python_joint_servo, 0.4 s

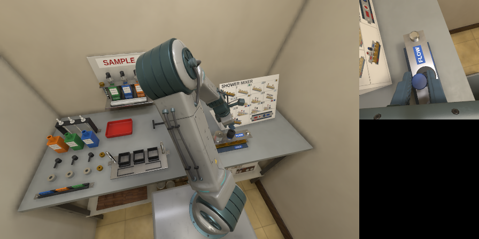R joints -39 31 -66 131 -10 28 87, 387 -224 177, -10 -55 -83, -98 17 0, 23. Torso joints 547. Base. Head -12 49. Camera 0 134 736, 65 -13 -75, -20 -98 0
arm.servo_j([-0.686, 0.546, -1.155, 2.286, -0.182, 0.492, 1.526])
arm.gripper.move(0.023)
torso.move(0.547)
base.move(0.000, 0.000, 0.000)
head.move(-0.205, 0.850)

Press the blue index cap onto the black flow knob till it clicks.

arm.servo_j([-0.641, 0.570, -1.133, 2.331, -0.177, 0.413, 1.516])
arm.gripper.move(0.000)
